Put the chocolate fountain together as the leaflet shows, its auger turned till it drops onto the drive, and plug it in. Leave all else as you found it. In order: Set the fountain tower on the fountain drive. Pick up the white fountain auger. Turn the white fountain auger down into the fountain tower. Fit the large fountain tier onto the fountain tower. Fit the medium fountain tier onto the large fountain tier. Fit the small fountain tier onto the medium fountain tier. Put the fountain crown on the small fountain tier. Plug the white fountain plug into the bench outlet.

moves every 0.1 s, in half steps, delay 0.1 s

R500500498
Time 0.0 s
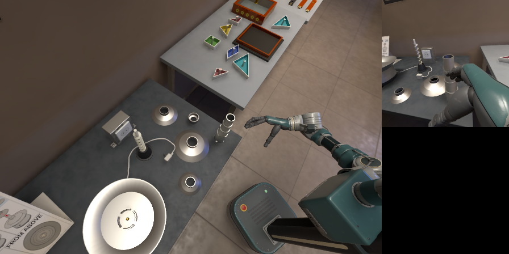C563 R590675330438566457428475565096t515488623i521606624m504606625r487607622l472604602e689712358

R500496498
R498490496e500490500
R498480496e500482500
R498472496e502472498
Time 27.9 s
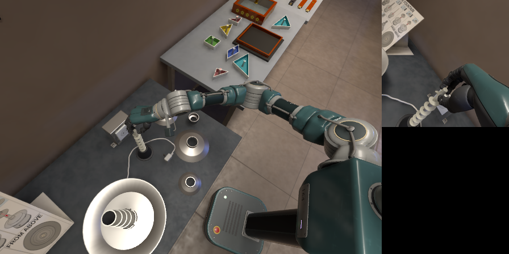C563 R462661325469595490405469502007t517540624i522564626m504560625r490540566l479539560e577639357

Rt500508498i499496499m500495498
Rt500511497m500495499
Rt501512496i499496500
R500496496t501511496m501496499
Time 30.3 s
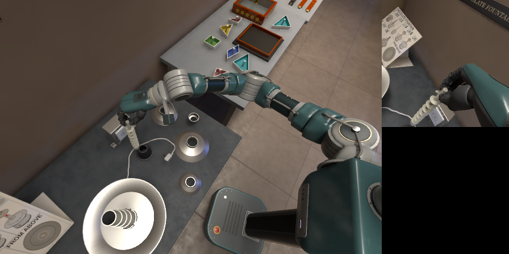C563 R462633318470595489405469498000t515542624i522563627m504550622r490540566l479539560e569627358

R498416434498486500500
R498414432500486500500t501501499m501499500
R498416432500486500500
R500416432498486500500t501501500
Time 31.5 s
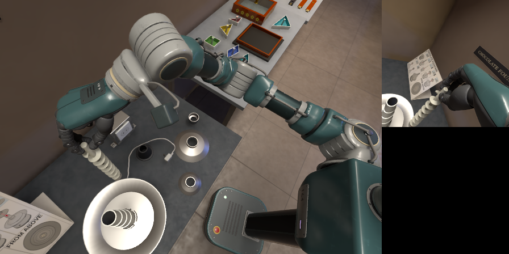C563 R460579275476594477410469468000t516542624i522563627m504550622r490540566l479539560e540592334

R497446414500486502500t501505497
R495466416498488502500t501506497
R495484420498488500500t501508497
R496504436500490500500
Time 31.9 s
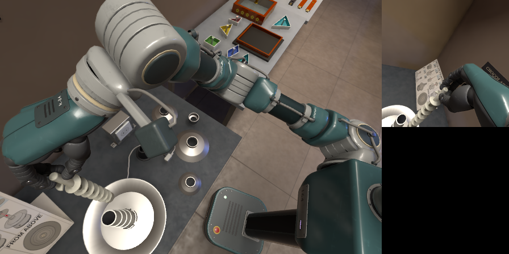C563 R460569259478594475414469460000t516542623i522563627m504550622r490540566l479539560e536586324

R497516452500494502500
R500522472
R503522486500498500500
R502516494
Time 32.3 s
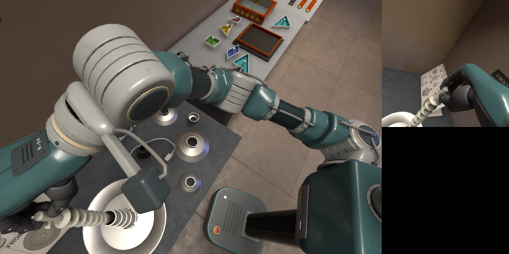C563 R459572249479594474416469456000t516543623i522564627m504550622r490540566l479539560e534587318

R502508496
hold
R502500498
hold
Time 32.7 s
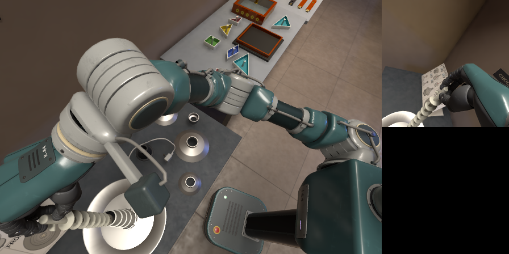C563 R459574248479594474416469455000t516543623i522564627m504550622r490540566l479539560e534589318

hold
hold
R502500498
R504502498
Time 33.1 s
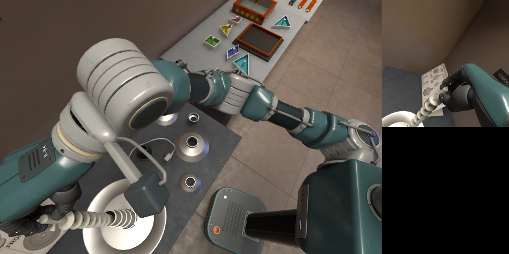C563 R459574248479594474416469455000t516543623i522564627m504550622r490540566l479539560e534589318

R504504500
R502504500
R502506500
R504506498
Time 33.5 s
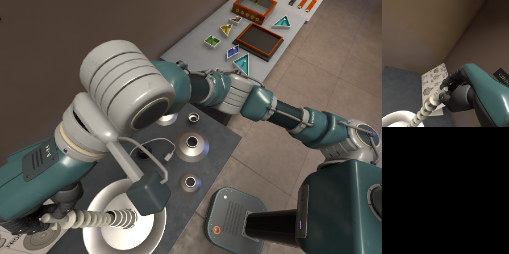C563 R459575249479594474416469455000t516543623i522564627m504550622r490540566l479539560e534589319

R504504498
hold
R502500498
hold
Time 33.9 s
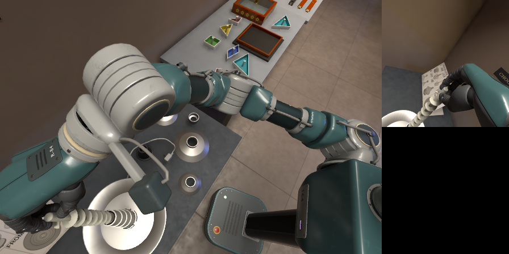C563 R459576249479594474416469455000t516543623i522564627m504550622r490540566l479539560e534590320

hold
hold
hold
R502500496
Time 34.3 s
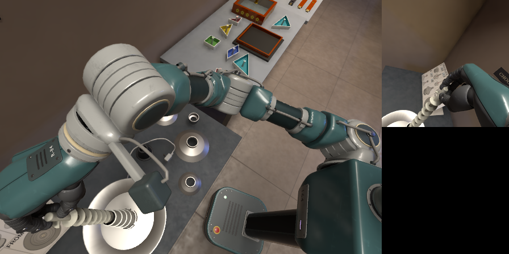C563 R459576249479594474416469455000t516543623i522564627m504550622r490540566l479539560e534590320

R500502496
R500502498
R498504498
R500506498
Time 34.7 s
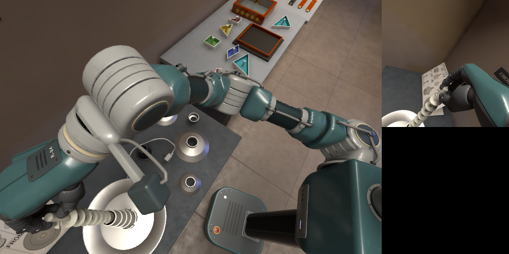C563 R459577249479594474416469455000t516543623i522564627m504550622r490540566l479539560e534591319

R500510498
R502510498
R502510498e502504506
R502510498
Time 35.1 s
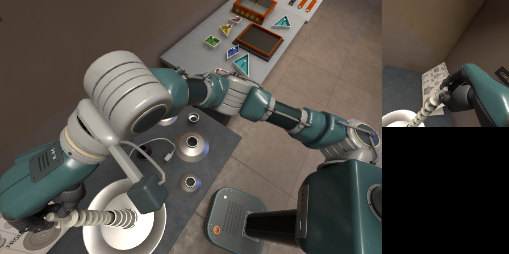C563 R458579249479594474416469455000t516543623i522564627m504550622r490540566l479539560e534592320

hold
R502504498
hold
hold
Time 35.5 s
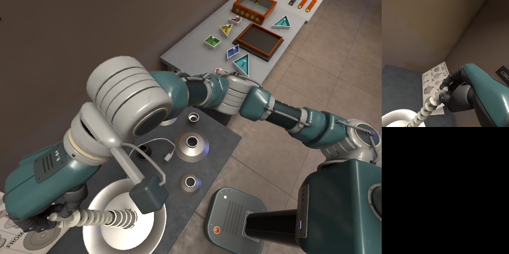C563 R458580249479594474416469455000t516543623i522564627m504550622r490540566l479539560e534593321

hold
R504512498
R506524496
R506536498
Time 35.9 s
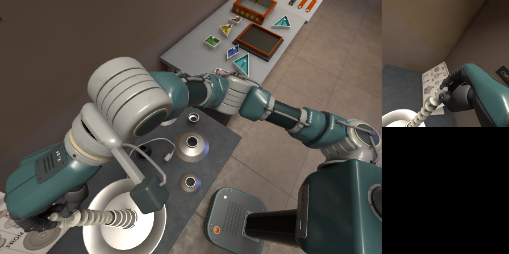C563 R458581249479594474416469455000t516543623i522564627m504550622r490540566l479539560e534593321

R506544498
R506560498
R504574496
R502582498
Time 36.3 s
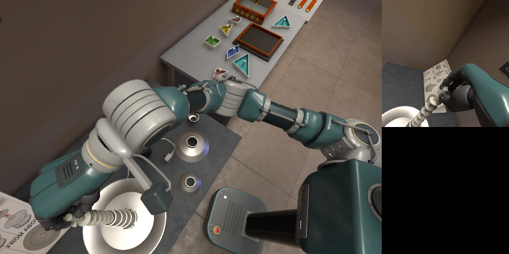C563 R459593249479594474416469455000t516543623i522564627m504550622r490540566l479539560e535604325

R502584498
R502584498e513550515
R502584498
R502582496
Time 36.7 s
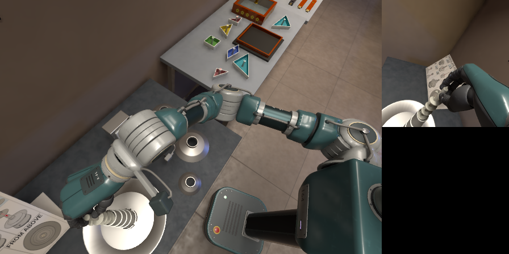C563 R459611249479594474416469455000t516543623i522564627m504550622r490540566l479539560e538615328

R500582496
R500574498
R502562498
R502544498
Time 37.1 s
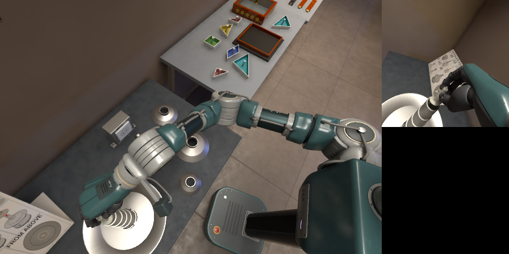C563 R459626249479594473416469455000t516543623i522564627m504550622r490540566l479539560e541623329

R502530498
R502520498
R502518498
hold
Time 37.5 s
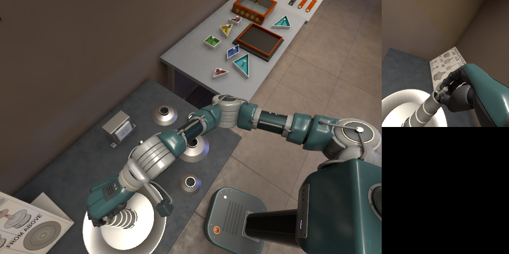C563 R459634249479594473416469455000t516543623i522564627m504550622r490540566l479539560e542628329

R500502498
hold
hold
R502500498500492500500
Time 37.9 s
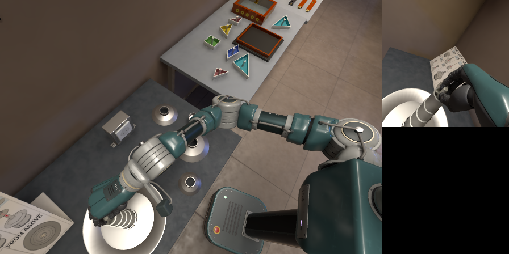C563 R459635249479594473416469455000t516543623i522564627m504550622r490540566l479539560e543628329

R500500498500484500500
R498500500500476500500
R498500500500470500500
R498500500500466500500
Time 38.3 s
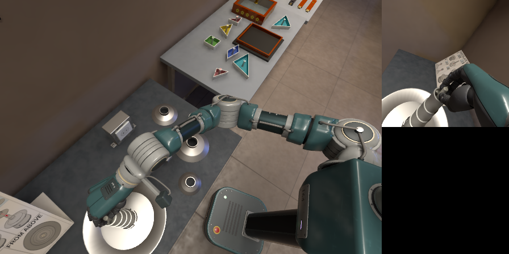C563 R459635250483594471423469444000t516543623i522564627m504550622r490540566l479539560e542628329

R498500500500466500500
R498500500500464500500
R498500498502464500500
R498500498502466500500
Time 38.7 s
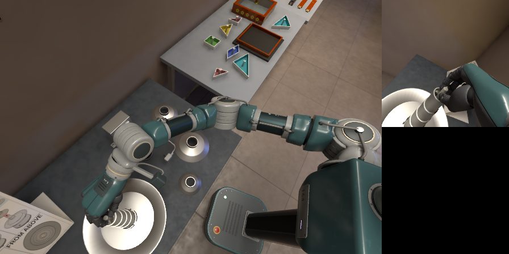C563 R458635250491594468440469426000t516543623i522564627m504550622r490540566l479539560e541626327

R498500498500470500500
R500500500500478500500
R500500498500484500500
hold
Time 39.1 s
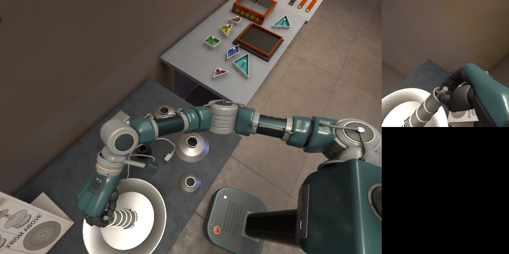C563 R458635250498594467456469416000t516543623i522564627m504550622r490540566l479539560e537624321

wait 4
R502502498
R502502500
hold
hold
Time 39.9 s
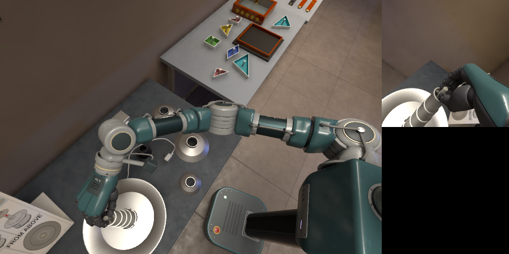C563 R458635250498594467457469415000t516543623i522564627m504550622r490540566l479539560e537624320

hold
R502502496t499500500i500497499
Rt500499500i500499500
Ri500501500m500501500
Rt500499500i500502500m500502500
Rt500498500i499502500m500503500
Rt500497500i499503500m500504501
Rt499492501i500503499m500509502
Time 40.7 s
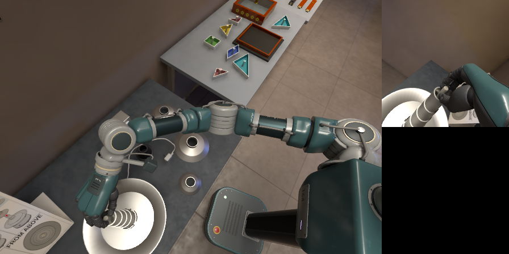C563 R458636250498594467457469415002t516541623i522567627m504551621r490540566l479539560e537624320

Rt499490501i502500498m501512503
Rt499488502i502498499
Rt498488502i502496500
R500494498t498489502i501497500m501501501
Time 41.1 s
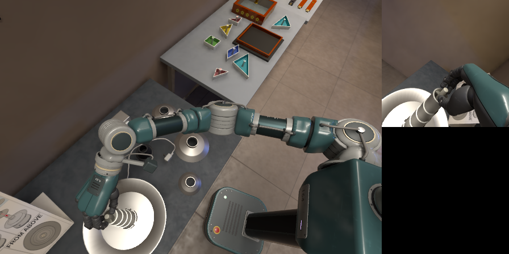C563 R458635250498594467457469415016t516534623i523567626m505563624r490540566l479539560e537624320

R500480500t498490502
R496466502t499492501
R490456503m500500501
R488458503t501503500i500499500m500501500
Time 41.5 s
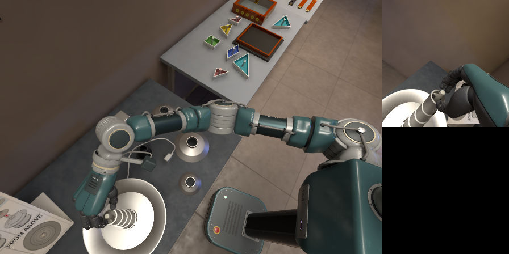C563 R457631251498594467457469415026t514523625i524565626m506564625r490540566l479539560e535620319

R490468501t501506499e489468491
R494480500
R498490500
hold
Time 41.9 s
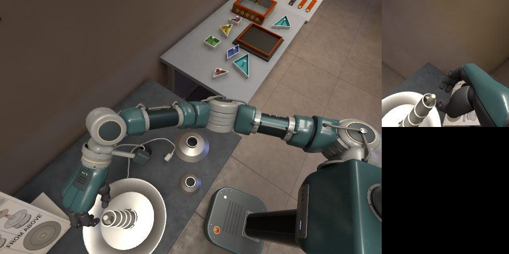C563 R455625252499594467457469415021t515528624i524564626m506564625r490540566l479539560e534616319

Rt500501500
hold
hold
hold
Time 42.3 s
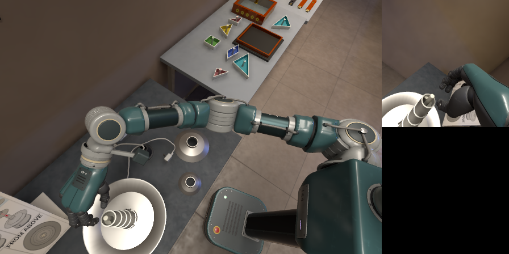C563 R454625252498594467457469415020t515529624i524564626m506565625r490540566l479539560e534615318

Rt500499500i500502500m500499500
Rt499490502i499513502m500493496
Rt499476502i497527502m499480476
Rt500465500i495534500m500479459
Rt501468497i495529496m500488458
Ri494517496m501498473
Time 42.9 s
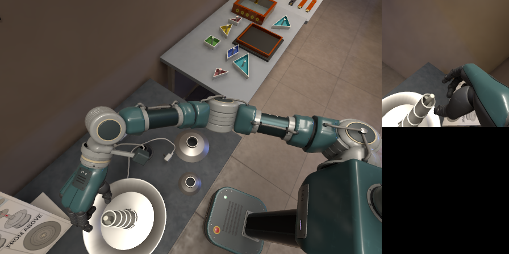C563 R454625252498594467457469415044t514508627i521589628m505545602r490540566l479539560e534615318

hold
Rm500500496
hold
Rt500499500m500500499
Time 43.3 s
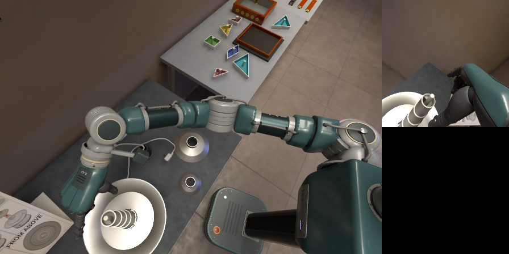C563 R454625252498594467457469415071t515488623i515606624m506543575r490540566l479539560e534615318

R508500504498504500500t500510502i500495502
R515504513496510498500i500489502
R526508528492518496500t500508501
R536510538488526493500t500504500
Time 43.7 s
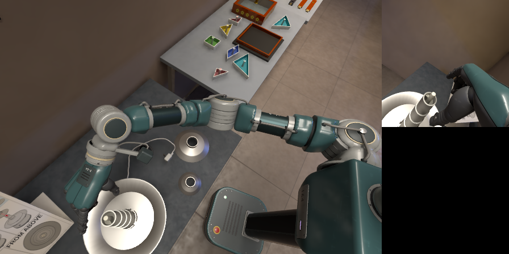C563 R456625254498594465452468418059t515497625i515598626m506543574r490540566l479539560e536617321

R541516547485532491500i500498500r500500499l500500499
R545520549485534491500t500508501i500493501m500500498r500500498l500500498
R547524551485534491500t500501500i500498500m500501500r500500499l500500499
R547526551485534491500t500499500i500501500
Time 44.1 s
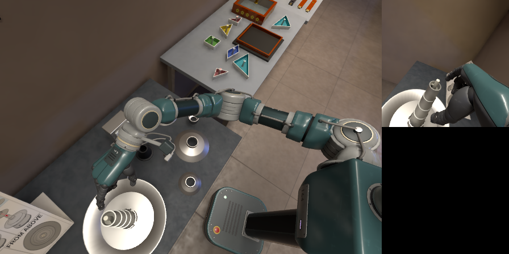C563 R465629264494590456433463435051t515502625i515592626m506543573r490540565l479539559e546628336

R547532551485534491500m500500501r500500501l500500501e576536561
R549538553485534491500
R553546557485532491500
R554554559485532491500
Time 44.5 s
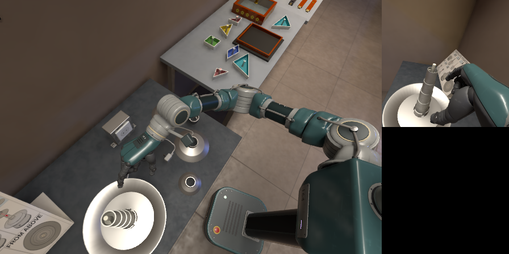C563 R476637278486584447416462462054t516499625i515594626m506544574r490540566l478539560e568638352

R554560561485534491500
R554562561485534491500
R556564564487534491500
R556566564487532491500
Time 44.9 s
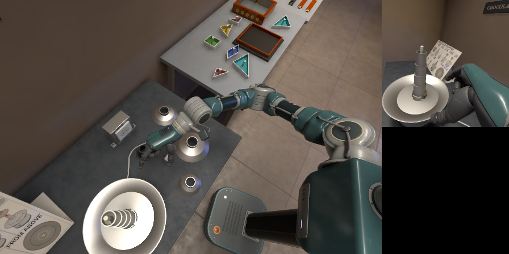C563 R485648290478579443408464486054t515499625i515594626m506544574r490540566l478539560e585644358

R556566564485532491500
R556566564485534491500
R556566562487534491500
R556566562487534491500
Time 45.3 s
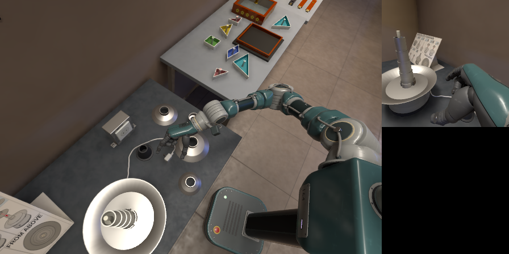C563 R497662304468574441405470513054t515499625i515594626m506544574r490540566l478539560e608647362

R554566563485534491500
R554564561485534491500
R556564562487534491500
R556566562487534491500
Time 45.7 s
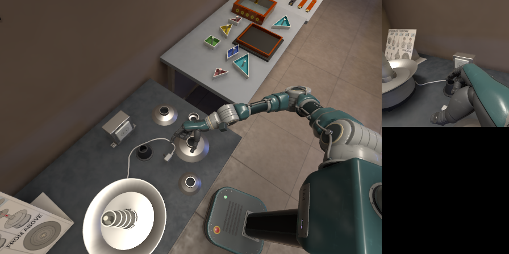C563 R508676318458569441410479539054t515499625i515594626m506544574r490540566l478539560e628647361

R556566562485534491500
R556566562485534491500
R554564561487532491500
R551562557487532491500
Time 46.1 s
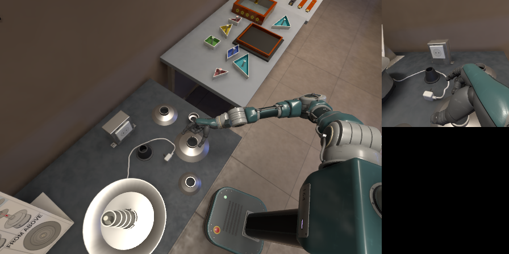C563 R520690333448566445422491562054t515499625i515594626m506544574r490540566l478539560e644650353

R543552549488528493500
R532538534492520496500
R519522519496512496500
hold
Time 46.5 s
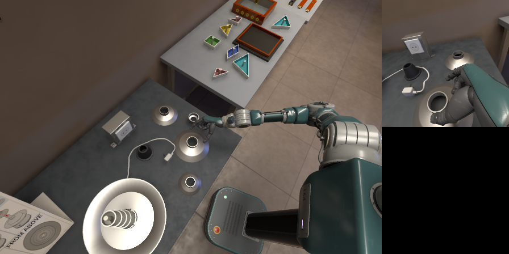C563 R528700342442564450434499575054t515499625i515594626m506544574r490540566l478539560e652653345

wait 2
R500498498
hold
R500496498
hold
